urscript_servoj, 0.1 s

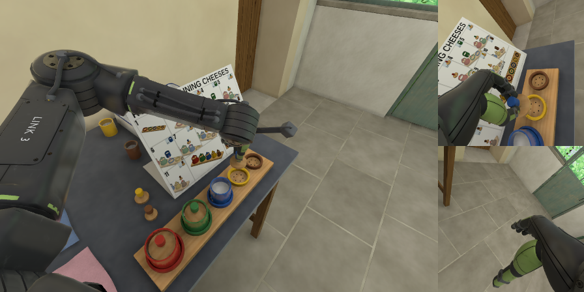R joints -44 40 92 114 87 -99 -26, 156 -569 191, 0 0 -100, 100 0 0, 96, tips 15 -12 123, 21 106 124, 4 106 125, -13 107 122, -28 104 102. L joints 101 29 -106 112 57 -83 104, 493 92 146, 1 -1 -100, -96 -28 -1, 15, tips 15 -32 124, 23 -62 125, 6 -62 125, -10 -43 56, -22 -42 51. Torso joints 403. Base. Head 18 45. Camera 98 23 575, 67 22 -71, 31 -95 0
servoj([-0.7746, 0.7018, 1.6030, 1.9961, 1.5195, -1.7365, -0.4490]) # right
rq_move(0) # right
set_thumb([0.015, -0.012, 0.123]) # right
set_index([0.021, 0.106, 0.124]) # right
set_middle([0.004, 0.106, 0.125]) # right
set_ring([-0.013, 0.107, 0.122]) # right
set_little([-0.028, 0.104, 0.102]) # right
servoj([1.7550, 0.5136, -1.8575, 1.9596, 0.9920, -1.4449, 1.8209]) # left
rq_move(216) # left
set_thumb([0.015, -0.032, 0.124]) # left
set_index([0.023, -0.062, 0.125]) # left
set_middle([0.006, -0.062, 0.125]) # left
set_ring([-0.010, -0.043, 0.056]) # left
set_little([-0.022, -0.042, 0.051]) # left
set_torso([0.403])
set_base([0.000, 0.000, 0.0000])
set_head([0.3149, 0.7838])

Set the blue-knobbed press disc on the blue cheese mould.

servoj([-0.7744, 0.7010, 1.6020, 1.9963, 1.5185, -1.7355, -0.4500]) # right
servoj([1.7644, 0.5614, -1.8633, 2.1179, 1.0052, -1.5557, 1.9678]) # left
rq_move(255) # left
set_thumb([0.015, -0.041, 0.121]) # left
set_index([0.023, -0.057, 0.124]) # left
set_middle([0.006, -0.057, 0.123]) # left
set_little([-0.021, -0.042, 0.051]) # left
set_head([0.3138, 0.7836])
